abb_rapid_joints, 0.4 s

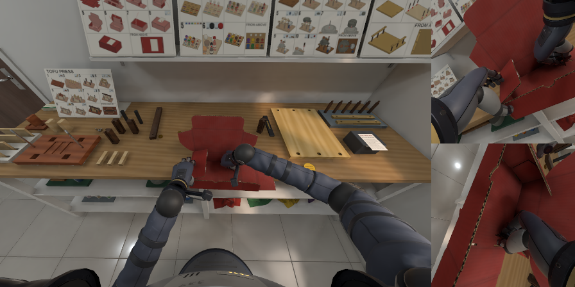R joints 46 29 -68 101 34 -72 -9, 516 -88 859, 22 -42 -88, 43 85 -30, 0, tips 14 35 124, 21 48 125, 3 47 122, -12 45 119, -26 50 108. L joints -11 7 -26 130 -22 -61 29, 446 99 921, 39 -8 -92, -92 -1 -39, 65, tips 14 -10 125, 19 -91 126, 4 -88 125, -12 -89 121, -28 -91 109. Torso joints 761. Base. Head 0 48. Camera 124 1 1471, 67 0 -74, 0 -100 0
T_ROB_R: MoveAbsJ [45.7,29.1,-68.4,100.6,33.7,-72.3,-8.7], vmax, fine, tool0;
T_ROB_R: g_MoveTo 0.0;
T_ROB_R: Set_thumb [14.3,35.3,124.1];
T_ROB_R: Set_index [20.9,47.9,124.8];
T_ROB_R: Set_middle [3.4,46.7,121.7];
T_ROB_R: Set_ring [-11.9,44.7,118.9];
T_ROB_R: Set_little [-26.4,49.7,108.3];
T_ROB_L: MoveAbsJ [-11.3,7.0,-25.6,130.0,-21.8,-61.3,29.0], vmax, fine, tool0;
T_ROB_L: g_MoveTo 65.0;
T_ROB_L: Set_thumb [13.6,-9.7,125.2];
T_ROB_L: Set_index [19.3,-90.8,126.0];
T_ROB_L: Set_middle [4.3,-88.5,125.1];
T_ROB_L: Set_ring [-12.4,-89.0,121.4];
T_ROB_L: Set_little [-27.9,-90.9,108.6];
Set_torso [761.4];
Set_base [0.0,0.0,0.0];
Set_head [0.1,48.1];

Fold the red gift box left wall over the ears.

T_ROB_R: MoveAbsJ [45.5,28.4,-69.3,98.8,33.7,-72.6,-9.2], vmax, fine, tool0;
T_ROB_R: Set_thumb [21.0,78.9,98.9];
T_ROB_R: Set_index [17.9,25.0,111.8];
T_ROB_R: Set_middle [5.0,42.6,119.0];
T_ROB_R: Set_ring [-11.8,44.1,118.6];
T_ROB_R: Set_little [-27.2,49.9,108.4];
T_ROB_L: MoveAbsJ [-3.3,16.2,-32.5,128.5,-14.8,-67.9,19.8], vmax, fine, tool0;
T_ROB_L: g_MoveTo 65.4;
T_ROB_L: Set_thumb [15.6,-8.3,124.6];
T_ROB_L: Set_index [21.2,-87.0,125.2];
T_ROB_L: Set_middle [3.6,-86.8,124.8];
T_ROB_L: Set_ring [-12.4,-82.8,121.4];
T_ROB_L: Set_little [-27.9,-85.0,109.2];
Set_torso [760.4];
Set_head [0.3,48.0];
